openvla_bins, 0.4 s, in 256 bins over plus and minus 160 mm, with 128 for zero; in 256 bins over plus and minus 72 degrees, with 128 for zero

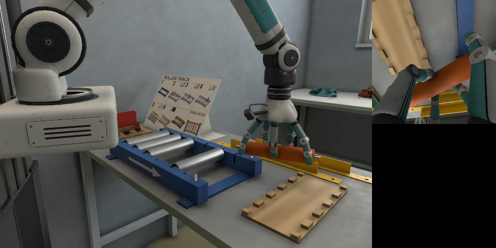R 245 76 742, 2 97 26, 43 -24 87, 52, tips 0 -12 145, 86 -28 146, 25 38 150, -25 38 150, -86 -28 146. Base. Camera 378, -2 -97 -26

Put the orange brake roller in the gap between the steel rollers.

61 110 164 128 90 118 60 128 128 128 128 128 128 128 128 128 128 128 128 128 128 128 128 128 128
